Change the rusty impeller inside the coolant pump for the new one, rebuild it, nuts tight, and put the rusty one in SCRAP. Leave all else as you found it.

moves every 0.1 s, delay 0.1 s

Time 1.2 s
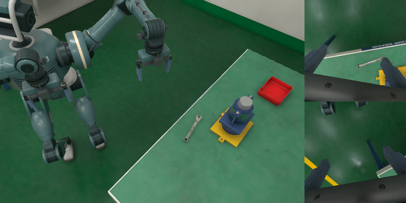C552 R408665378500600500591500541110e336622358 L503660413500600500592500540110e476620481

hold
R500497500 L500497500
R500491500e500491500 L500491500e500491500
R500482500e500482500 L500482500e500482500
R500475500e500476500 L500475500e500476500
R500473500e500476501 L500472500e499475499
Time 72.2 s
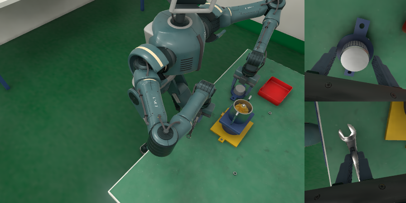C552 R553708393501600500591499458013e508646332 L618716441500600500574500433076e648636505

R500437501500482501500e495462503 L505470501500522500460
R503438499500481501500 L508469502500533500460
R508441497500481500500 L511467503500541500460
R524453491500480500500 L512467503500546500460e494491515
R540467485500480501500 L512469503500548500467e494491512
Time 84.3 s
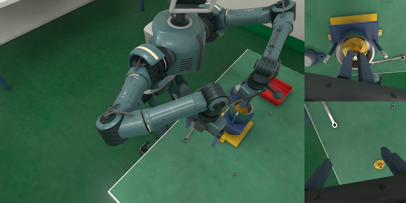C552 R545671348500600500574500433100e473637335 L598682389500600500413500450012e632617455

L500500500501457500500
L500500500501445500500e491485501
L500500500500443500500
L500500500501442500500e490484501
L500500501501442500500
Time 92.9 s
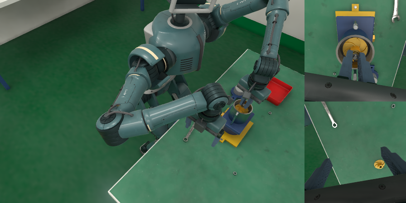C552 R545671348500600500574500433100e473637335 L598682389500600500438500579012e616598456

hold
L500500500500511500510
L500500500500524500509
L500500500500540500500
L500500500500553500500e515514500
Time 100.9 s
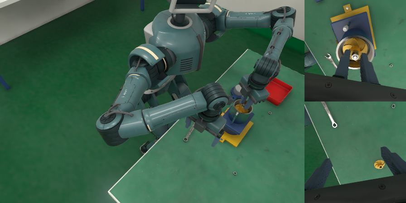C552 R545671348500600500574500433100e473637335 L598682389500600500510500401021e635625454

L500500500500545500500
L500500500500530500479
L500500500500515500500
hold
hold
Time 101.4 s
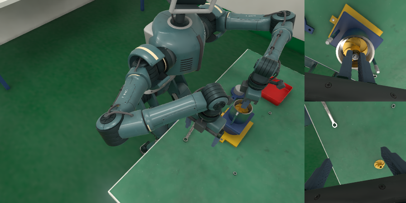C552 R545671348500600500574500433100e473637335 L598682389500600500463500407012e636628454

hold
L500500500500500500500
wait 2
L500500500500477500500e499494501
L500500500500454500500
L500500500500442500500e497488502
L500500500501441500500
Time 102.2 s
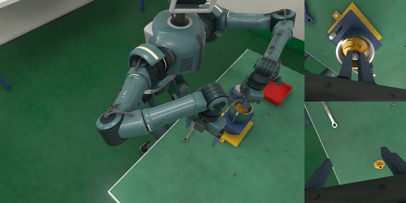C552 R545671348500600500574500433100e473637335 L598682389500600500504500400012e635625454

L500500500501441500500e495487502
L500500500501441500500
L500500501500442500500
L500500501500441500500e495487502
L500500501501441501500
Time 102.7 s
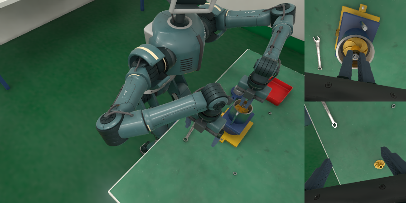C552 R545671348500600500574500433100e473637335 L598682389500600500588500453012e633619455

L500500501501441501500e492485501
L500500501501441500500
L500500501501442500500e491485501
L500500501501442500500
L500500501501441500500e490484500
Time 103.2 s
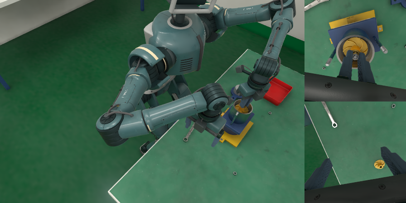C552 R545671348500600500574500433100e473637335 L598682389500600500585500553012e629611456

L500500501501441500500
L500500500501442500500e487483500
L500501500500442500500
L500500500500445500500
L500499500500465500500e490489501
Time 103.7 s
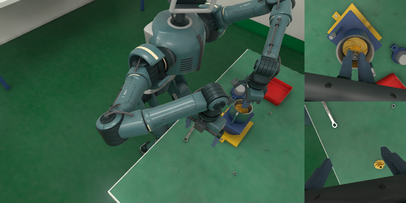C552 R545671348500600500574500433100e473637335 L598682389500600500497500600012e623603456

L500497500500486500500
hold
L500498500500500500500
hold
hold
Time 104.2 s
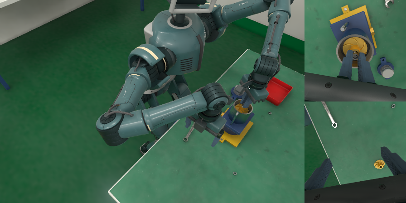C552 R545671348500600500574500433100e473637335 L598681389500600500475500597012e621602456

L505490505500506500500
R502500502 L513481511500513500500
R514501511 L525482522500522500500
R528502522 L533491529500529500500
R540504530e544486495 L537502532500533500500e526511537
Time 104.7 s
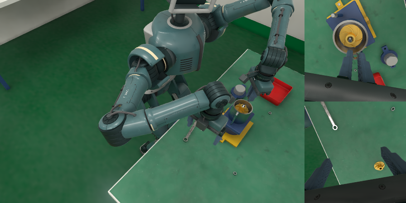C552 R550672353500600500574500433100e479635334 L607675397500600500504500600012e628603467

R546505535e552484498 L536509532500535500500e524514535
R548504538 L532518529500537500500e523519531
R549504539 L529526526500537500500e521523526
R548505538 L526532522500537499500
R548505538 L523534520500538499500
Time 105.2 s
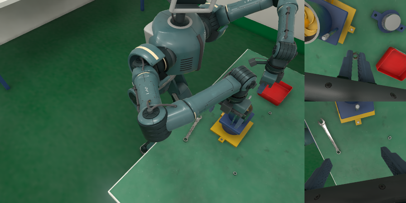C552 R574674372499600500574500433100e509628335 L623685411500600500563501577012e640613482

R548504538 L521536519500538499500
R547504537 L521537519500537500500e512524517
R540504531 L522538520500536500500e510524517
R531503524 L521539519500536500500e508522515
R517501513 L518541516500535500500
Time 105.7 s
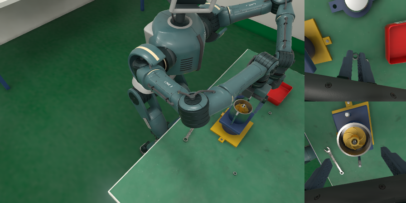C552 R596676389499600500574500433100e534627346 L635705421499600500598501522012e646626491

L514543513500532499500
L509540508500525499500
L504534504499517500500
L501526501499509500500e504522500
L500519500
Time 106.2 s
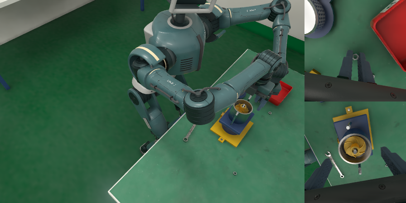C552 R598676390500600500574500433100e536627347 L639724425500600500599500483012e649637492

L500510500
hold
hold
hold
L500500500
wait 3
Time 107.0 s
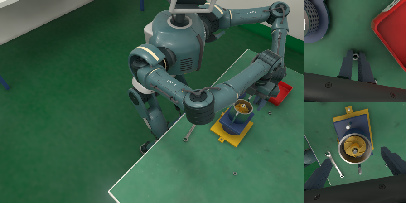C552 R598676390500600500574500433100e536627347 L639726425500600500598500483012e649639492

R500513500 L500500500500500500514
R500525500 L500498500
R499529500 L500488500500502500500
R500524500 L499474501500504500540
R500519500 L499459504500508500540
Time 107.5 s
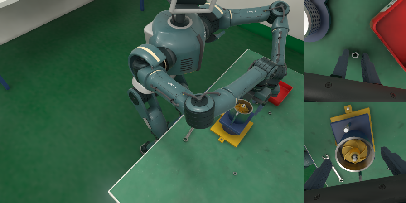C552 R598686390500600500574500433100e536632346 L639721425500600500598500480035e649637494

R500515500 L499451509500512500533
R500508501 L497448515500516500500e493479524
R500503501500500500460 L496448521501517500500
R500500500500500500460 L495449524501517500500
R500500500500500500460 L495450525500517500500
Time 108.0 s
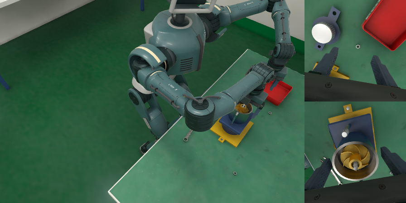C552 R597690390500600500574500433090e537634345 L637694433500600500589500455068e646629507

R500500500500500500460 L494451526500517500500
R500500500500500500460 L494452525501516500500e490491525
R500499500500500500490 L495458521501513500500e491491519
R500499500500500500490 L497467516501509500500e493494514
R500499500500500500490 L499483509
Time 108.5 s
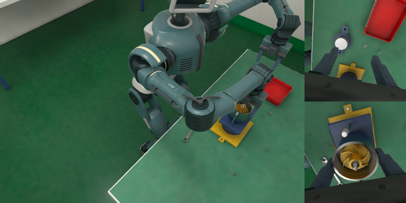C552 R597690390500600500574500433079e537634345 L634672445500600500575500434068e641625519

L500494503
hold
L500500500500500500500
hold
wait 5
R500486500
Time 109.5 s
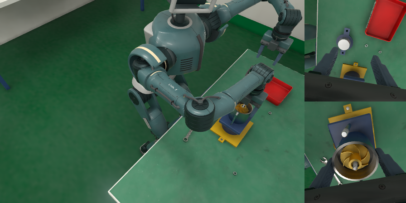C552 R598690390500600500574500433079e536634345 L634670446500600500574500433068e641625520

R500473500 L498500498
R500466500 L491501486
R498467498 L482503471
R489471488 L474504457e505480455
R478478475 L468504451e502478446
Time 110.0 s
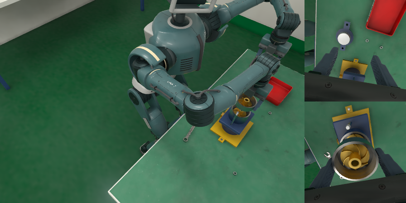C552 R596676388500600500574500433079e534627345 L628671435500600500574500433068e642620508

R465487462 L466504448e499481442
R458496455 L466504448e495484441
R456506452 L467505448499500501500e491488441
R457516453 L466505448e488492441
R464532460 L467505448e484496442
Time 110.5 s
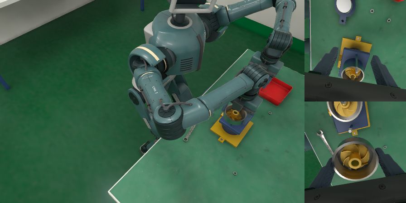C552 R576676366500600500574500433079e508631334 L611674409500600501574501433068e639612478

R470546467 L468504449e480498445
R475555473 L473504457e480500454
R477556475 L480502468
R480558479 L489501482
R483558482e482522500
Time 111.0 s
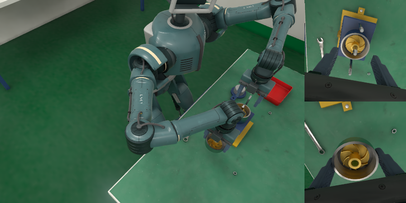C552 R563704351500600500574500433079e490645331 L598675389500600500574500433068e630612457

R489551489e490516500
R495540495
R499529498
R500519499
R500508500
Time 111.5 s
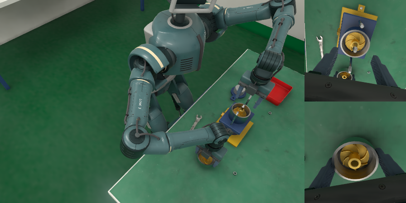C552 R560724348500600500574500433079e488652331 L598675389500600500574500433068e630612457

R500502501
hold
hold
R500499500
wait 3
R500500500500500500520 L500500500500500500532
hold
hold
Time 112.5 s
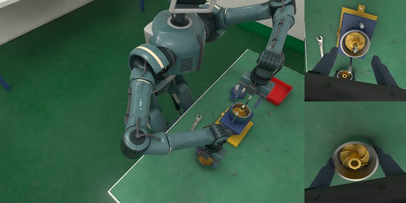C552 R560724348500600500574500433086e487653331 L598675389500600500574500433078e630612457

hold
hold
hold
R500496500
R500487501
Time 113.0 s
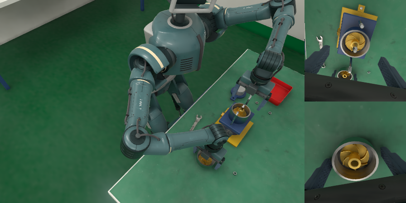C552 R560724348500600500574500433099e487652331 L598675389500600500574500433100e630612457

R499477498 L499506500
R494471490 L499521500
R487472478500500500460 L499536500
R478479464500500500460 L500541500e504516492
R471487453500500500460 L500537500e503513493
